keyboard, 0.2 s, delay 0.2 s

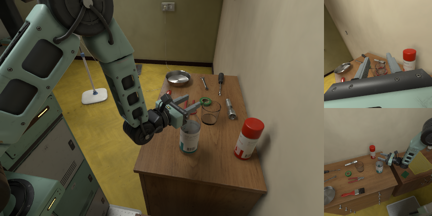R 93 394 506, 79 4 62, 62 0 -79, 47. Camera 679, -2 64 77, 100 3 0

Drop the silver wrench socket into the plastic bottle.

> a22 r18 s18 z56
